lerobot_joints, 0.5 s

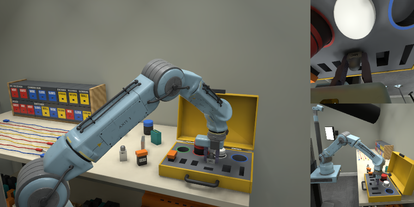R joints 43 50 17 78 -33 64 140, 570 -339 64, 0 0 -100, 1 -100 0, 31. Torso joints 491. Base. Camera -336 -465 544, 89 37 -27, 38 -93 -2
{"j1.pos": 43.3, "j2.pos": 50.1, "j3.pos": 17.2, "j4.pos": 78.0, "j5.pos": -33.3, "j6.pos": 63.9, "j7.pos": 139.5, "grip.pos": 43, "t1.pos": 490.8, "forward.pos": 0.0, "left.pos": 0.0, "turn_left.pos": 0.0}

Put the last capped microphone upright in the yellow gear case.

{"j1.pos": 43.4, "j2.pos": 49.6, "j3.pos": 17.1, "j4.pos": 77.6, "j5.pos": -33.3, "j6.pos": 64.8, "j7.pos": 138.8, "grip.pos": 64, "t1.pos": 490.8, "forward.pos": 0.0, "left.pos": 0.0, "turn_left.pos": 0.0}
